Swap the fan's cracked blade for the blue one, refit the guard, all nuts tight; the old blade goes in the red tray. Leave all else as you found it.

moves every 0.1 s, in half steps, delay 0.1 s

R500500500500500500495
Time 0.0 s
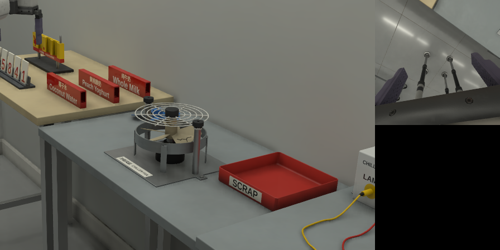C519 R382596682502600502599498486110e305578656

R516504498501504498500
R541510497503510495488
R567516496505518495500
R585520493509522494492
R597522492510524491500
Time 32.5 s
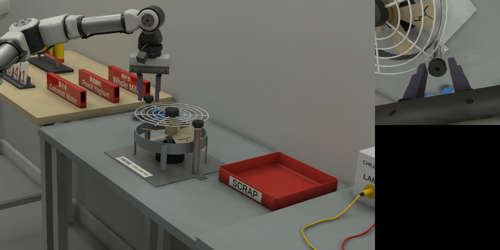C519 R475632678500600500402500518037e389594688

R500500500500612500500
R500498500500610500500
R500500500500610500500
R501502502500610500500
R500500500500602500500
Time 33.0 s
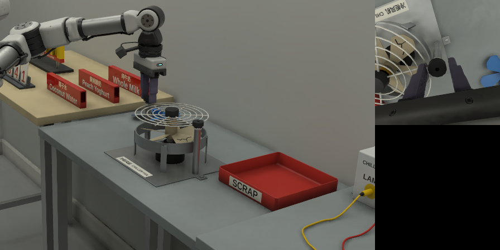C519 R475632678500600500466500594037e389596689

R500500500500564500500
hold
hold
R500500500500500500481
hold
hold
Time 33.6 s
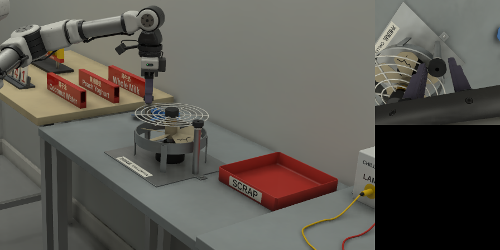C519 R475632678500600500494500600037e390597689

hold
hold
hold
R500500500500492500500
R500500500501456502500
R500500500501418502500
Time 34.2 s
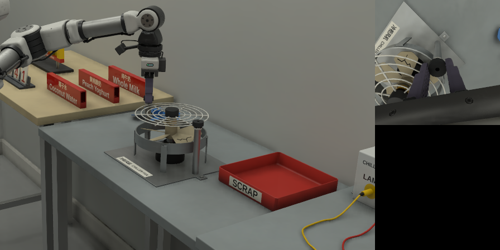C519 R475632678500600500487500599028e390597689

R500500500500400500500
R500500500502398499500
R500500500502396499500
R500500500500396500500e494472493
R500500500500396500500
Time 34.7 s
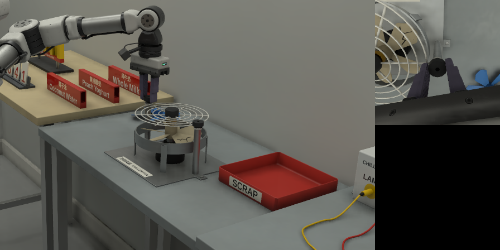C519 R475632678500600500413500549028e388591687

R500500500500396500500
R500498500500396500500
R500498500500396500500
R500498500500398500500
R501498502500398500500
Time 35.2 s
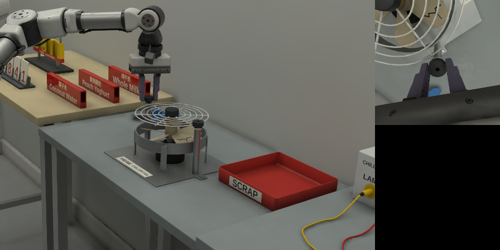C519 R475632678500600500411500455027e387585686

R500498500500396500500e499488496
R500498500500396500500e501502502
R500498500500396500500
R500498500500396500500e499498498
R501498502500396500500e500502500
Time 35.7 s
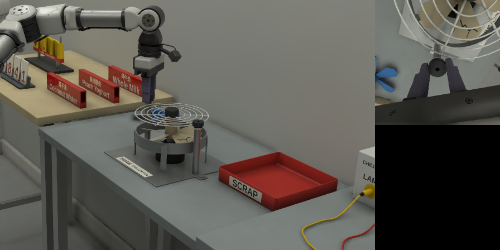C519 R475632678500600500487500401027e387583685

R501498502500396500500
R501498502499396498500e499504502
R501498502501396498500e499510504
R501498502500396500500
R501498502500396500500e500500500
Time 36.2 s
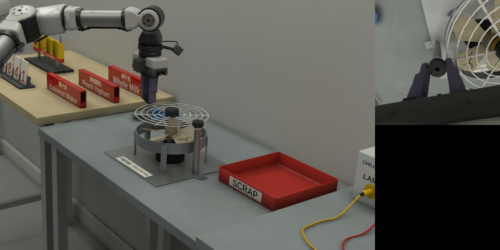C519 R475632678500600499581500441027e387583685

R501498502502396499500
R501498502502396499500e502504501
R501498502500396500500e501508504
R500498500500396500500
R500498500500396500500e499494498
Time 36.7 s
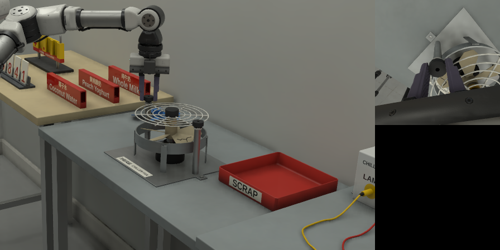C519 R475632678500600500597500524027e387583685

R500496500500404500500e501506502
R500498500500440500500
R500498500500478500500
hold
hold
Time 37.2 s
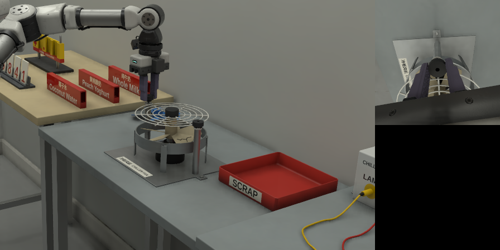C519 R475631678500600500569500572027e387583685

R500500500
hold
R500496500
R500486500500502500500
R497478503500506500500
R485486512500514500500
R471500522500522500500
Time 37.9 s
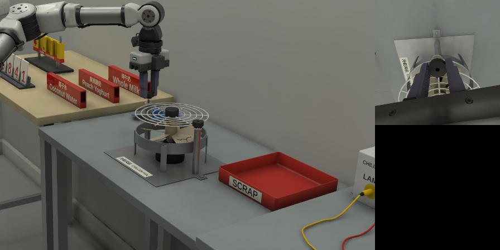C519 R475628679500600500572500570027e386582685

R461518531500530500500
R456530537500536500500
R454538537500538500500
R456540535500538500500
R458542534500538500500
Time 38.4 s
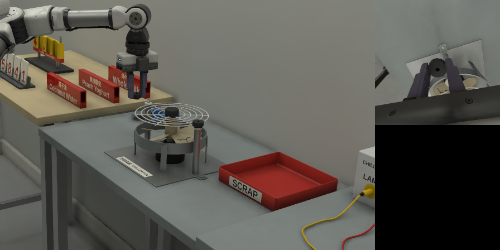C519 R463635688500600500590500545027e373588689

R459544534501538502500
R459546534501538502500
R461548531500538500500e463540510
R463548531500538500500
R464550528500538500500
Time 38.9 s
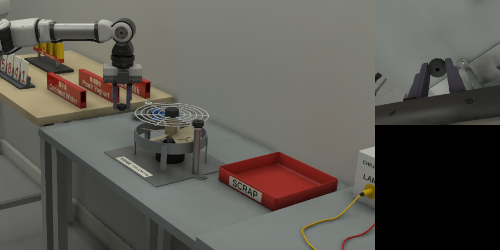C519 R452647696500600500600500510027e363598692

R466554526500538500500
R469556523500538500500
R478556518500534500500
R487554512500526500500
R495542504500514500500
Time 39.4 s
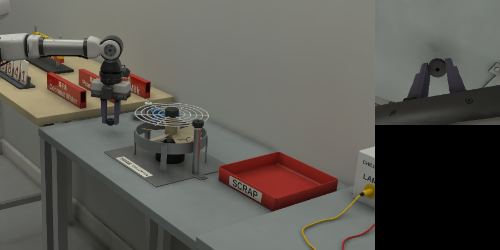C519 R445662702500600500597500476027e356607692

R501524502
R500510500
hold
hold
R500504500501500502519
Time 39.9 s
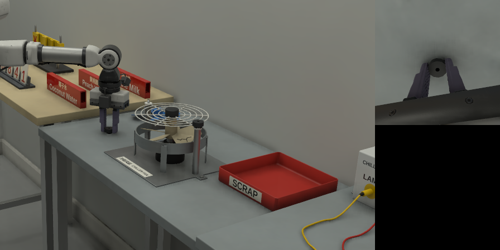C519 R444666702501600500596499472027e355608693

hold
hold
hold
R500502500
hold
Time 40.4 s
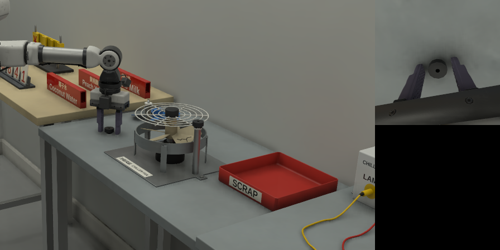C519 R444667703500600500596500472046e356608693

R500486500499502498500
R500460500499504498500
R502432499501510496500
R505408496502520493500
R511400489504526491500
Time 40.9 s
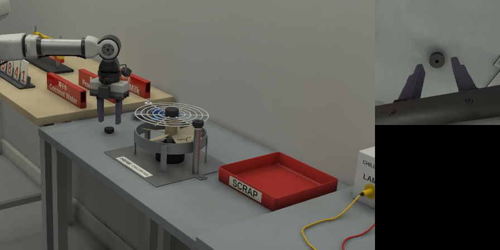C519 R445654702503600501593497464046e355602692

R524400473503528489500e505468495
R539410454503530489500e520472497
R552424438505530488500e532472497
R559436428505530488500e545476498
R562448423505530488500
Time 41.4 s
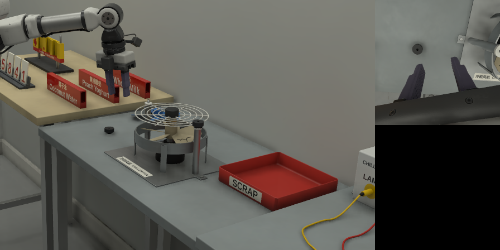C519 R458629687515599503577490437046e361594691

R565458420508530490500
R569466417508530490500
R570470415508528490500
R570476415509528489500
R570480415509530489500
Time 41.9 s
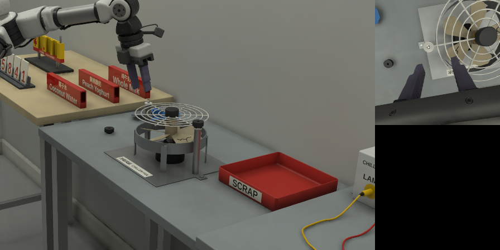C519 R475621667525597505558490420046e378588689

R570484413509530489500
R570486413509528489500
R570488413511528489500e574492476
R570490415511528489500
R570494415511526489500
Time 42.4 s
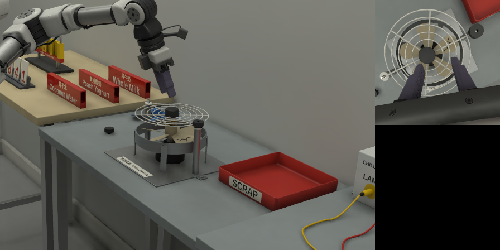C519 R494618644535593507533494406046e398585682

R562496423512524491500
R549498437511520493500
R533498460507514494500
R514500484
hold
